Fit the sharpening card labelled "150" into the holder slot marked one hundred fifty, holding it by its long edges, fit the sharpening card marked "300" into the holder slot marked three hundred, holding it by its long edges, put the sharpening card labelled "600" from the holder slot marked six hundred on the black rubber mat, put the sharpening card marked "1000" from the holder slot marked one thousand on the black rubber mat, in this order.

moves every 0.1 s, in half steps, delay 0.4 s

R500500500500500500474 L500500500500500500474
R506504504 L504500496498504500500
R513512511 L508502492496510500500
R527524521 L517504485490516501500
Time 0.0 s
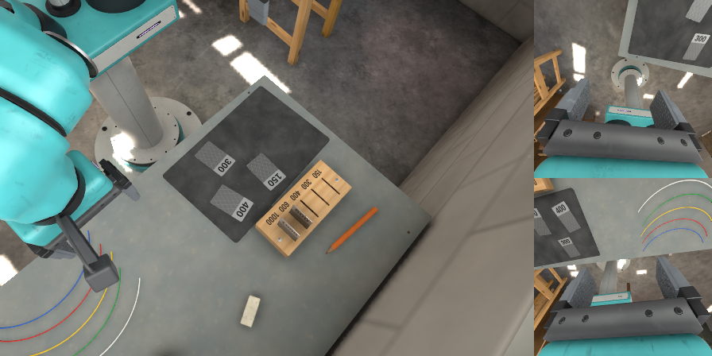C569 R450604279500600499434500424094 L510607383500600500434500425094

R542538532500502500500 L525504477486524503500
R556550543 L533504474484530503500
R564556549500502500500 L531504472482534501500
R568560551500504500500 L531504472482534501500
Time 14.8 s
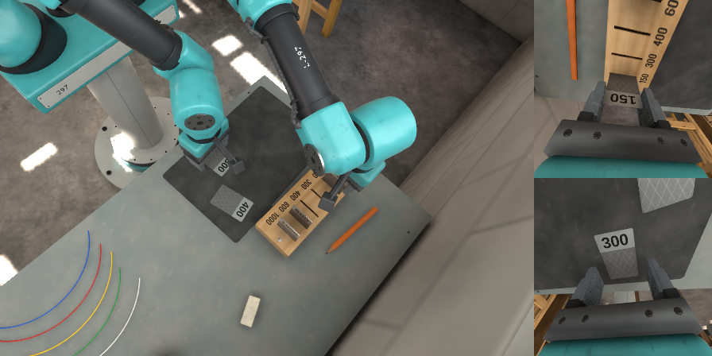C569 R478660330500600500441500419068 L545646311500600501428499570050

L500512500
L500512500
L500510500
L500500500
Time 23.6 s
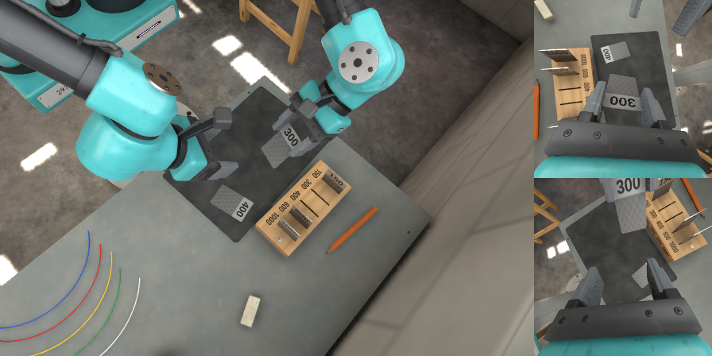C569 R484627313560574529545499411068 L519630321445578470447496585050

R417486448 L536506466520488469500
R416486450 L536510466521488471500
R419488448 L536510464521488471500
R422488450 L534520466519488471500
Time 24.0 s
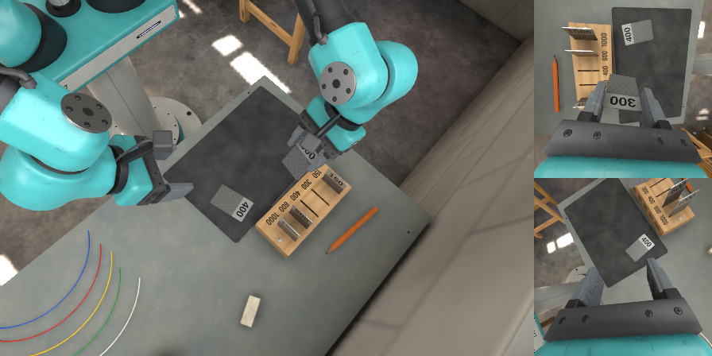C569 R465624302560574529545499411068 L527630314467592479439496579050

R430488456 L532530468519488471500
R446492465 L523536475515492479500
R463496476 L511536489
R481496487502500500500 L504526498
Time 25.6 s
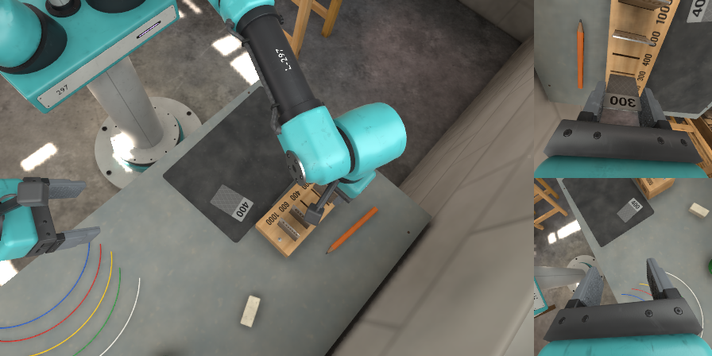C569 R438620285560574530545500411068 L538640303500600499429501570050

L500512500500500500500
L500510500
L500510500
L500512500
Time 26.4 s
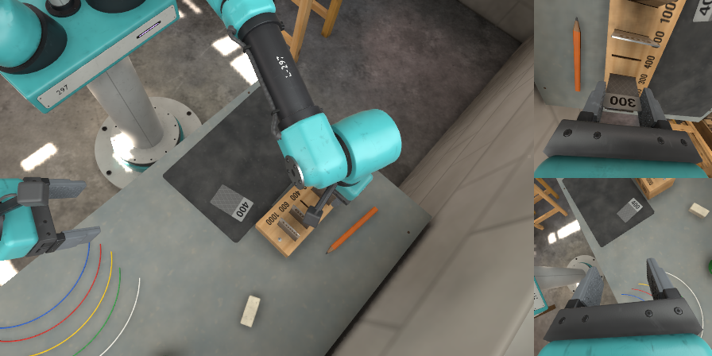C569 R438620285560574530545500411068 L538645304499600499428500570050

L500512500
L500512500
L500512500
L500510500
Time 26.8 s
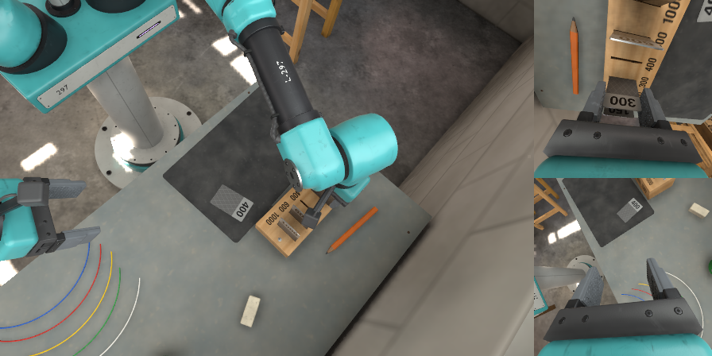C569 R438620285560574530545500411068 L538647304499600499428500570050

L500510500
hold
L500500500
hold
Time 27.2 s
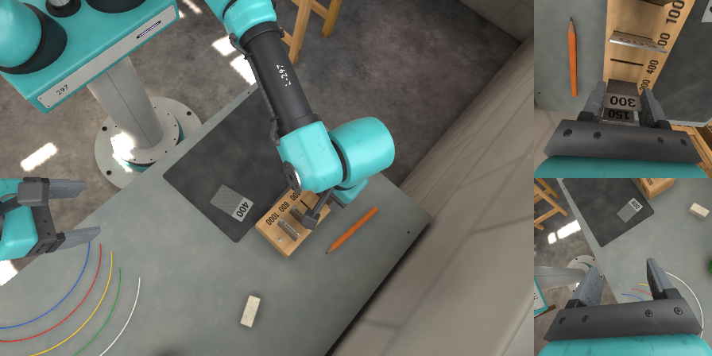C569 R438620285560574530545500411068 L538650304499600499428500570050

hold
hold
hold
hold
L500500500500500500518
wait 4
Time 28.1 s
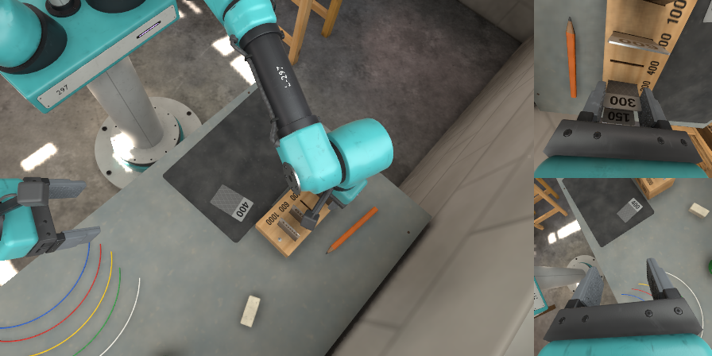C569 R438620285560574530545500411068 L538650304499600499428500570051

L500492500
L500480500
L496460496498500502500
L492446492496500504500
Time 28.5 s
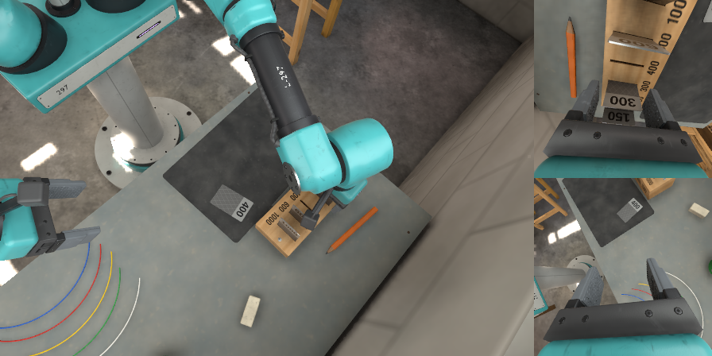C569 R438620285560574530545500411068 L538650304499600499428500570068

L483454481489500511500
L471480471481500521500
L464500464475500525500
L464506462475500525500
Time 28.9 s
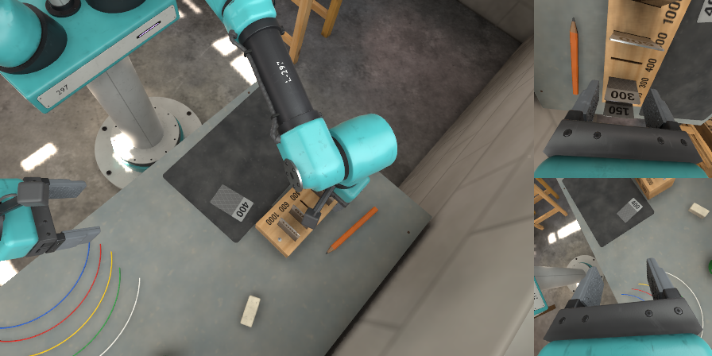C569 R438620285560574530545500411068 L538644303499600498428500569068

L472506469479500521500
L481506479485500513500
L491502490492500508500
L496500496
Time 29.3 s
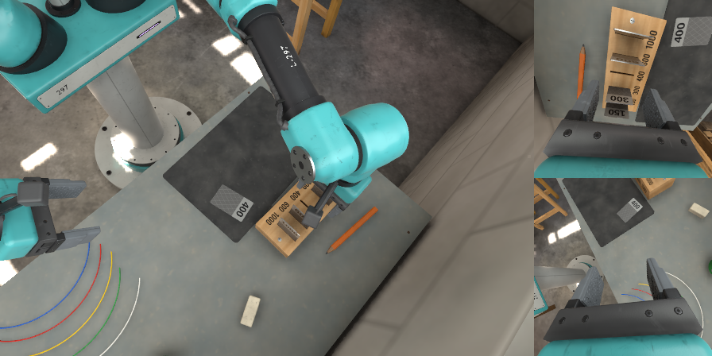C569 R438620285560574530545500411068 L531640297484597484428500570068

hold
hold
L500500500
hold
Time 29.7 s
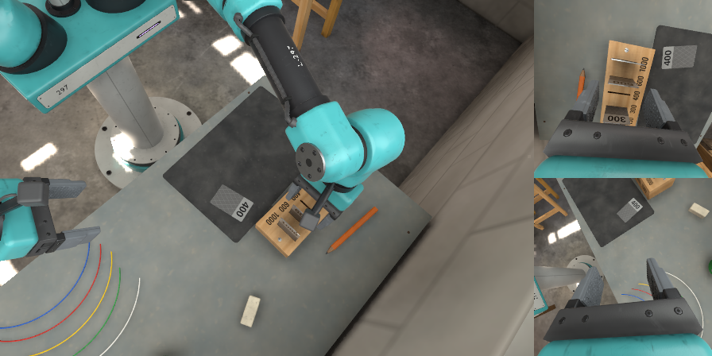C569 R438620285560574530545500411068 L527641292475594475428500570068

hold
L500508500
L500516500
L500524500
L500526502
L500520502
L500510500498500500460
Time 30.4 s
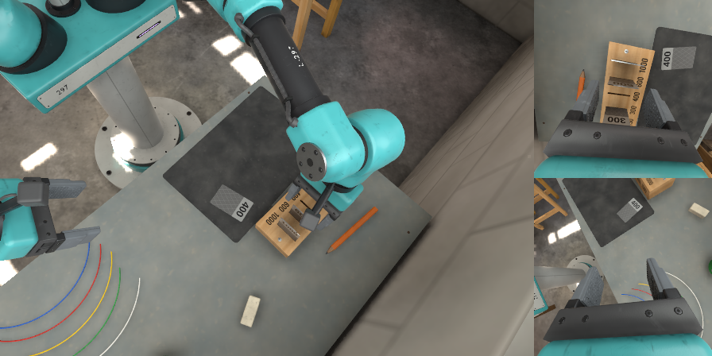C569 R438620285560574530545500411068 L527642292475593475428500570068

L500506500500500500460
L500504500500500500460
L500502500500500500460
L500500500500500500490
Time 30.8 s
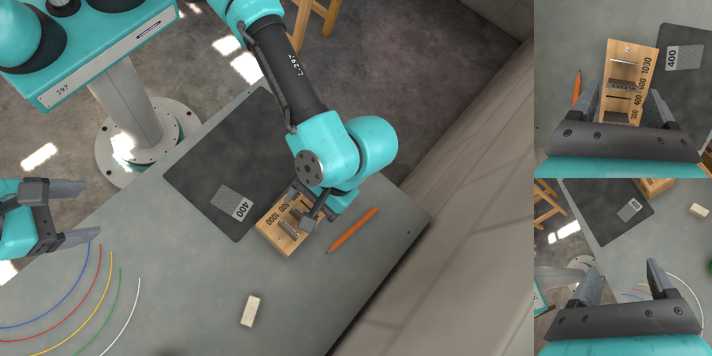C569 R438620285560574530545500411068 L527646293475593475428500570068

L500500500500500500490
L500500500500500500490
hold
hold
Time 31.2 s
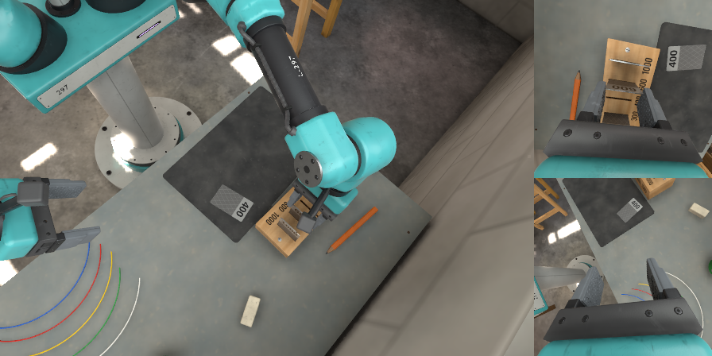C569 R438620285560574530545500411068 L527647293475593474428500570050

L500488500
L500474500
L500456500
L496450502502500498500
L477458513508500492500
L459472524513500489500
L442482535517500483500
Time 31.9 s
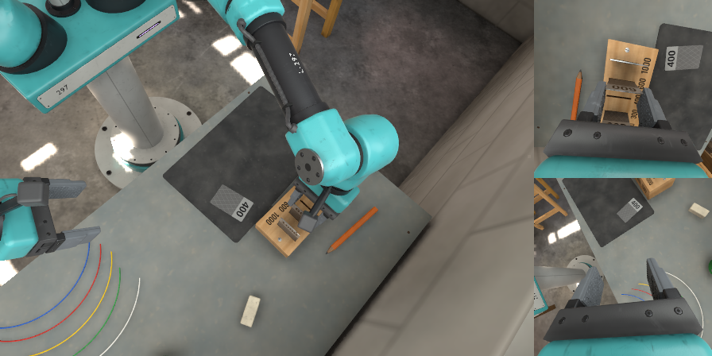C569 R438620285560574530545500411068 L527643293475593474428500570050

L432494541521500479500
L432500545525500477500
L446506543527500475500
L464512540527500475500
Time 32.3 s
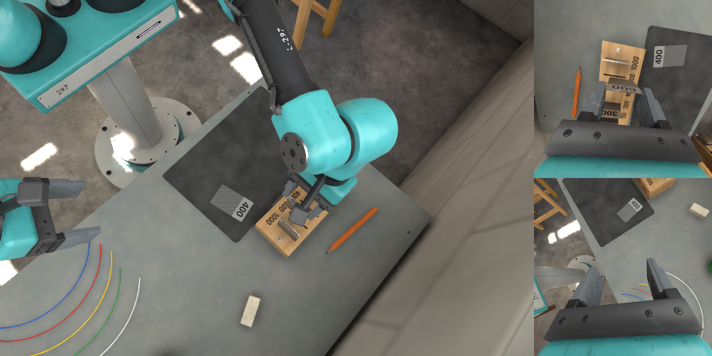C569 R438620285560574530545500411068 L521635296481596481428500570050

L484518535527500475500
L498522534527500475500
L506526530527500473500
L512528533527500473500
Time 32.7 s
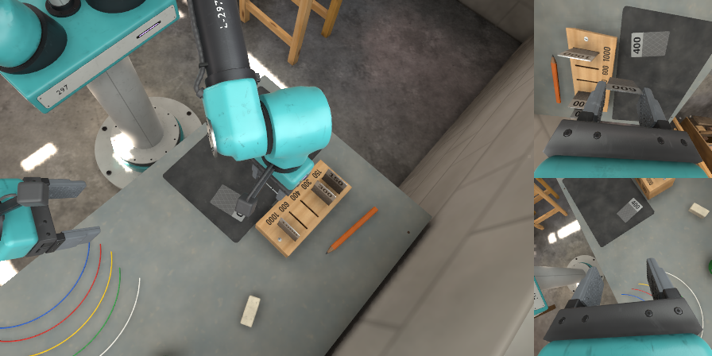C569 R438620285560574530545500411068 L508636306499600499428500569050

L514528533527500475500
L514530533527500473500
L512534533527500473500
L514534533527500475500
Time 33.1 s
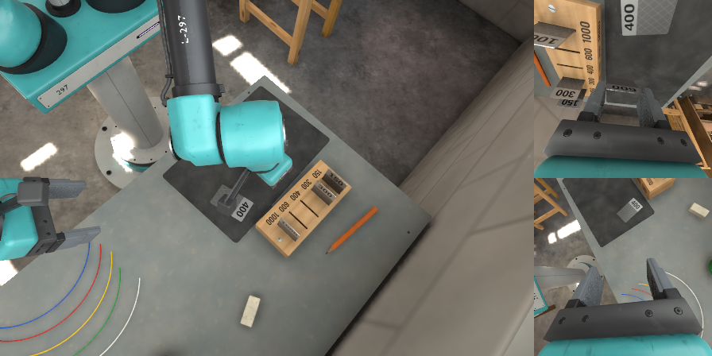C569 R438620285560574530545500411068 L508641313519596519428500569050

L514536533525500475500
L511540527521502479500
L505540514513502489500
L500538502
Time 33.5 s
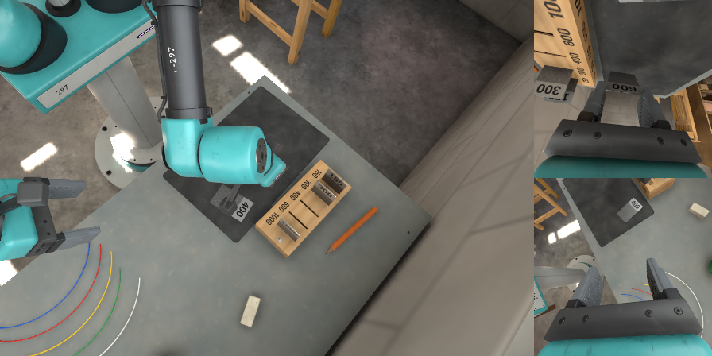C569 R438620285560574530545500411068 L511648320536585538428500569050

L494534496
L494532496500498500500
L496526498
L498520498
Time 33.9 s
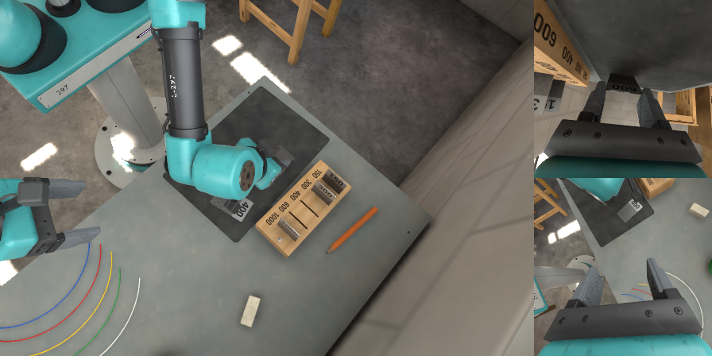C569 R438620285560574530545500411068 L513656325547574548428500570050

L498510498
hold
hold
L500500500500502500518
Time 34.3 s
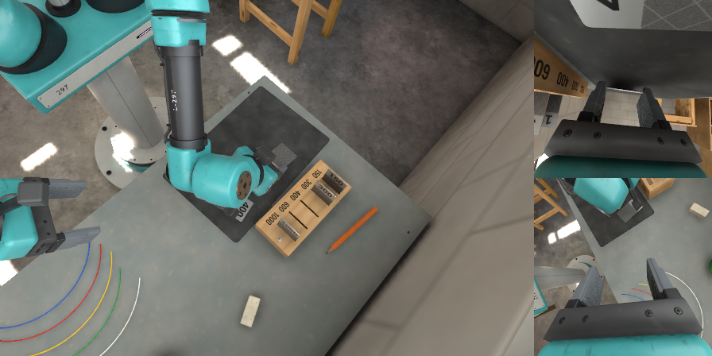C569 R438620285560574530545500411068 L512662324547574549428500569050

hold
hold
hold
hold
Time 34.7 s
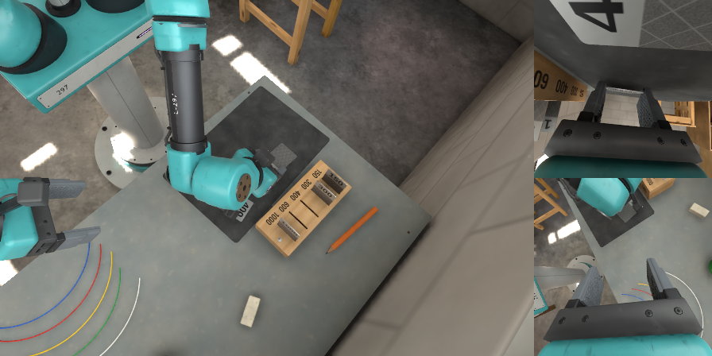C569 R438620285560574530545500411068 L512663324547574549428500569051

L500490500
L500478498498500502500
L497468488490500509500
L495460476481500517500
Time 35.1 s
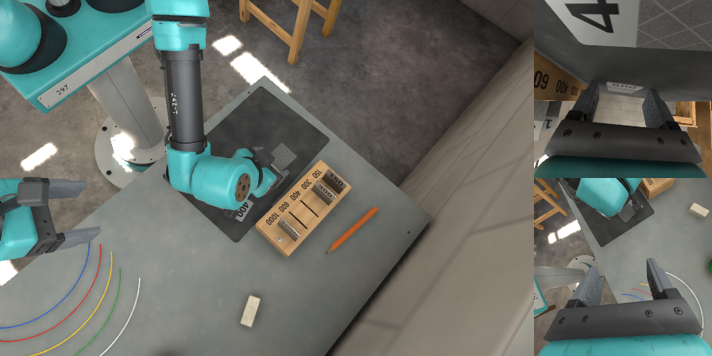C569 R438620285560574530545500411068 L512663324547574548428500570068

L494460470479500521500
L494466466477500525500
L494470466475500525500
L494468468473498525500
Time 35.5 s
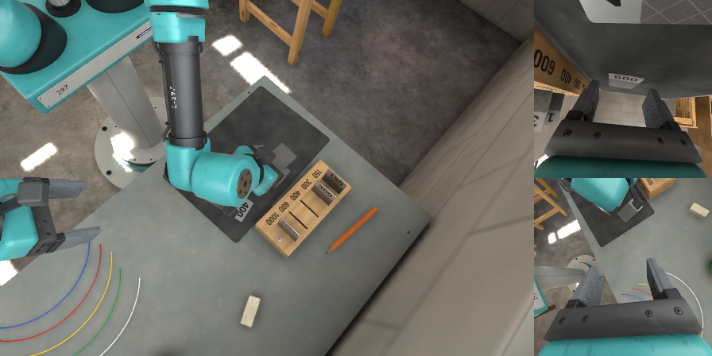C569 R438620285560574530545500411068 L512658322543579544428500570068

L492470466475498525500
L494470466475500525500
L496470464475500525500
L498472464475500525500
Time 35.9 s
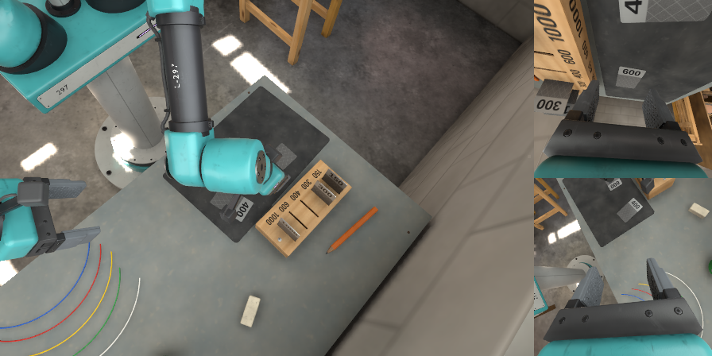C569 R438620285560574530545500411068 L510650315528592529428500570068

L502478460475500525500
L510480458475500525500
L520488453475500525500
L530494451475500525500
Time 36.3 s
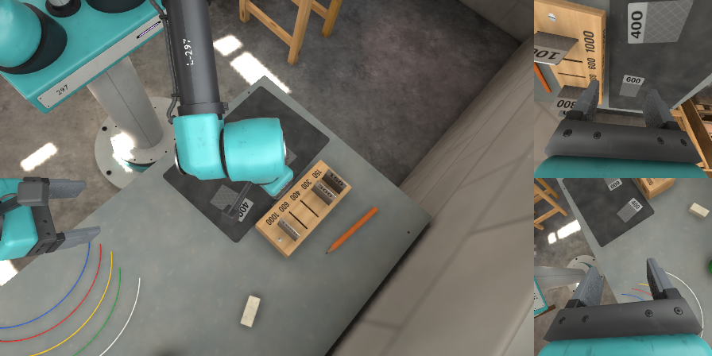C569 R438620285560574530545500411068 L509643307510599510428500569068

L539500450477500523500
L543504450477500521500
L536508458481500517500
L527506471487500511500
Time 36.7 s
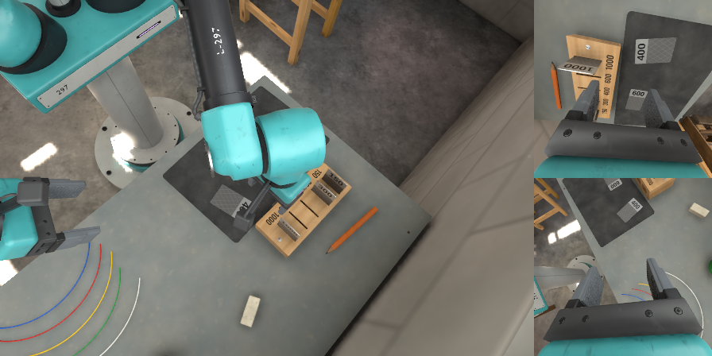C569 R438620285560574530545500411068 L512640297491599491428500570068

L515502483492500508500
hold
hold
hold
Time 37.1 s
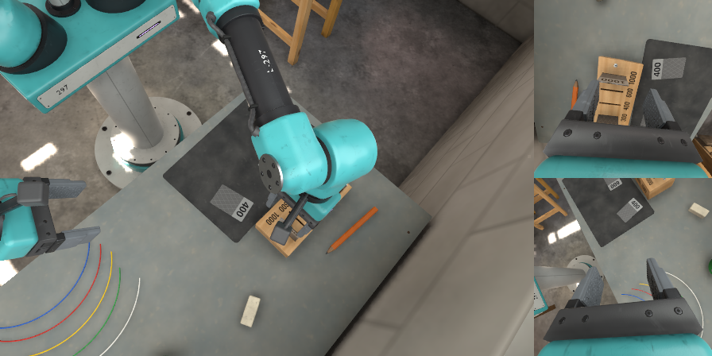C569 R438620285560574530545500411068 L520641287477595477428500570068

hold
hold
L500508500
L500516500
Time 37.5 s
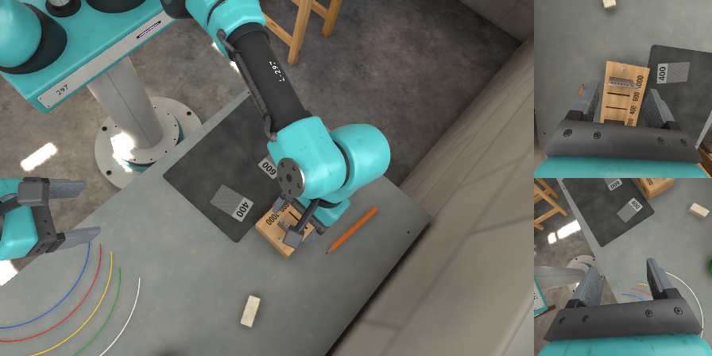C569 R438620285560574530545500411068 L521641286475593474428500570068

L500524500
L498526500
L500522500
L500512500500500500460
L500506500500500500460
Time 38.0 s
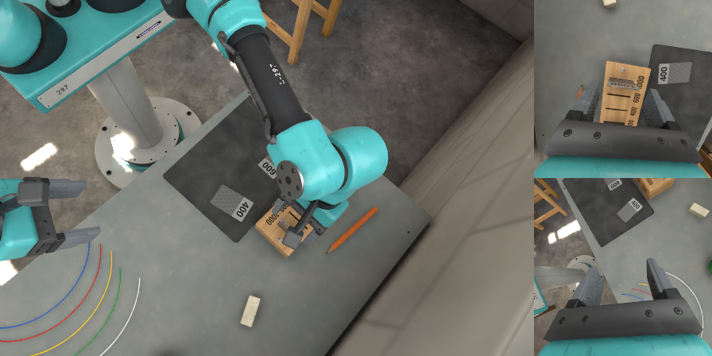C569 R438620285560574530545500411068 L521644286475593474428500570068

L500502500500500500460
L500502500500500500460
L500502500500500500490
L500502500500500500490
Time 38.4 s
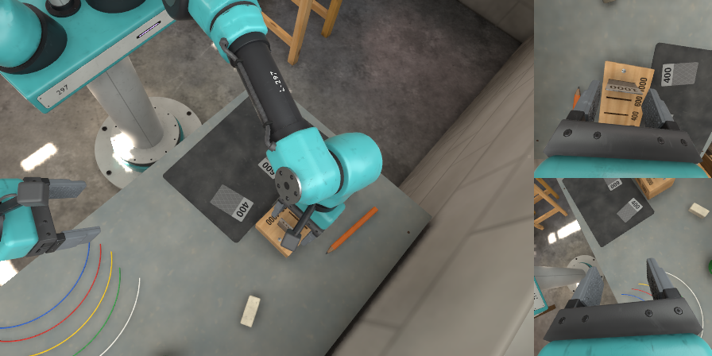C569 R438620285560574530545500411068 L521647286475593475428500570057

L500502500500500500490
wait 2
L500488500
L500474500
L500456500
L496450502502500498500
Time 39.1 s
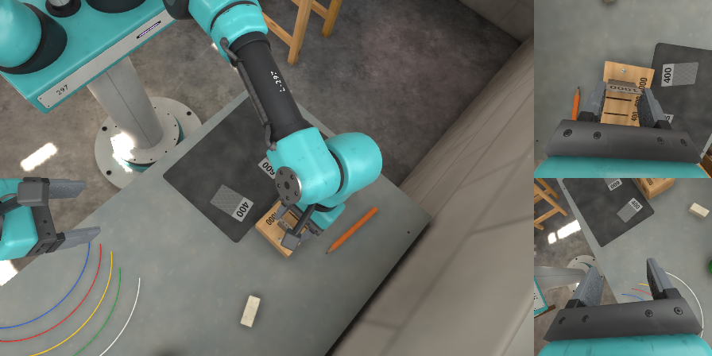C569 R438620285560574530545500411068 L521647286475593474428500570050

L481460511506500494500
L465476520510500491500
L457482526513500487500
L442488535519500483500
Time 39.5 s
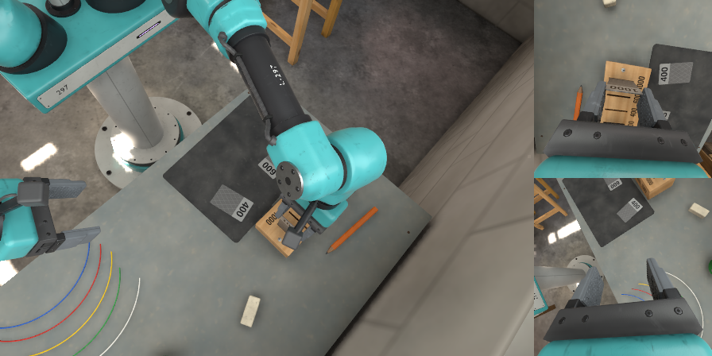C569 R438620285560574530545500411068 L521640286475593475428500570050

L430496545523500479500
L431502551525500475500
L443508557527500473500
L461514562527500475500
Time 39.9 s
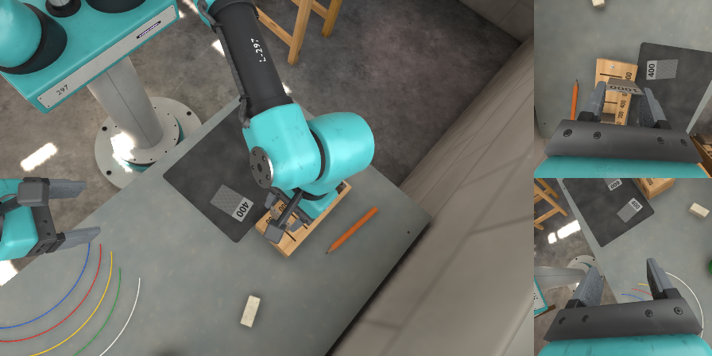C569 R438620285560574530545500411068 L513635291483597483428500570050

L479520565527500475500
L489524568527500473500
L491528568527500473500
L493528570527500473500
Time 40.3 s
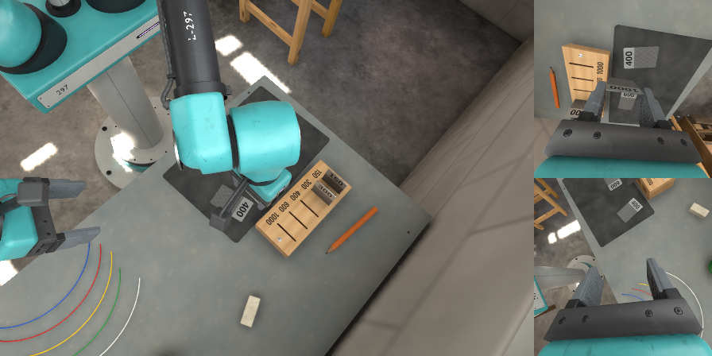C569 R438620285560574530545500411068 L500636303502600501428500569050

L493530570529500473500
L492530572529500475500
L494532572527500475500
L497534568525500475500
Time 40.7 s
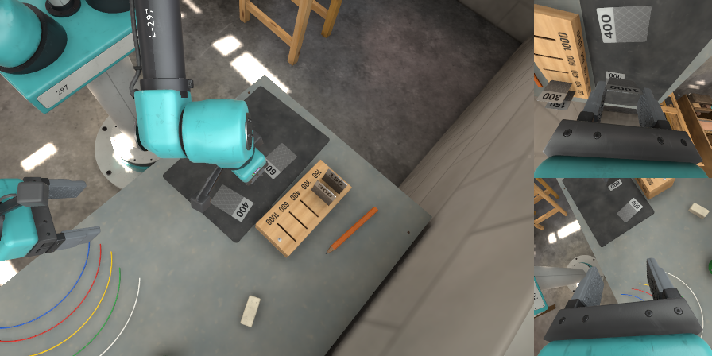C569 R438620285560574530545500411068 L497642317521595521428500569050

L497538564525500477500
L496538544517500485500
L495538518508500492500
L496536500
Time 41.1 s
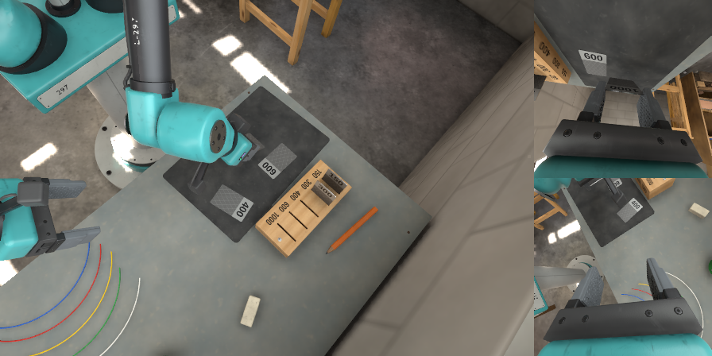C569 R438620285560574530545500411068 L496648333539583540428500570050

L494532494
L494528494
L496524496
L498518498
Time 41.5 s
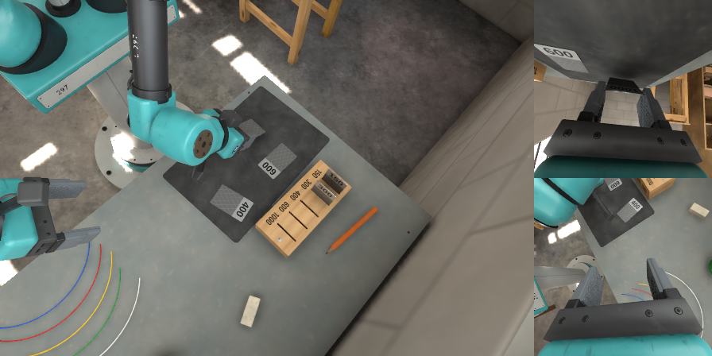C569 R438620285560574530545500411068 L495657341547574548428500570050

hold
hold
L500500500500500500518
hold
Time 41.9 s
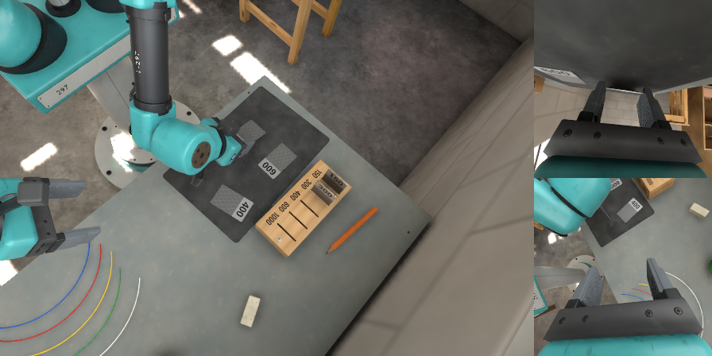C569 R438620285560574530545500411068 L494662340547574549428500570050

hold
hold
hold
L500492500
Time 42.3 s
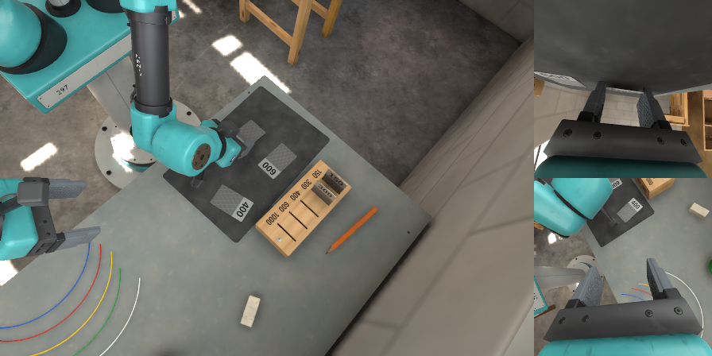C569 R438620285560574530545500411068 L494663339547574549428500570059

L500482500
L500464500
L500446500
L500428500
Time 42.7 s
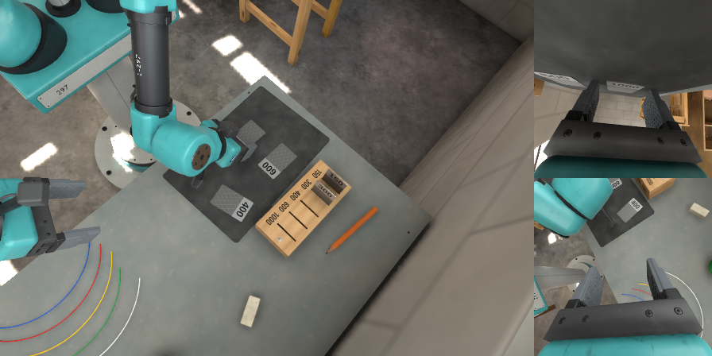C569 R438620285560574530545500411068 L494663339547574549428500570068

L500416500
L500418500
L500426500
L502444500500500500500
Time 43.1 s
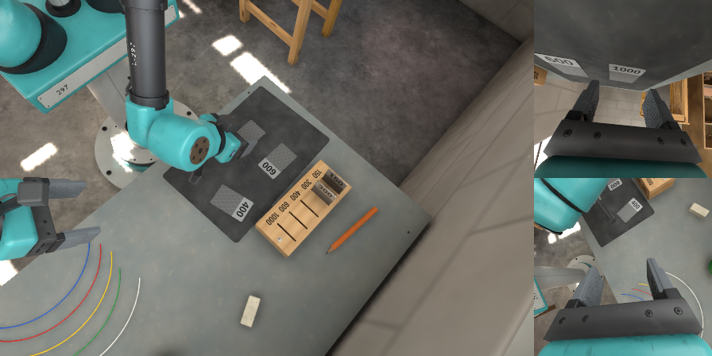C569 R438620285560574530545500411068 L494653339547574548428500570068

L500464500
L500484500
hold
L500500500
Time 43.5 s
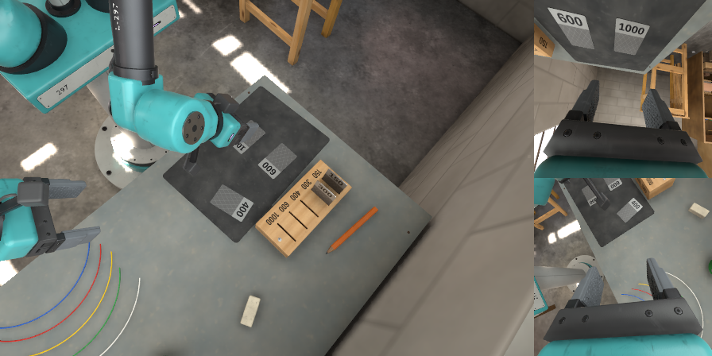C569 R438620285560574530545500411068 L494636339547574548428500570068

hold
hold
hold
hold
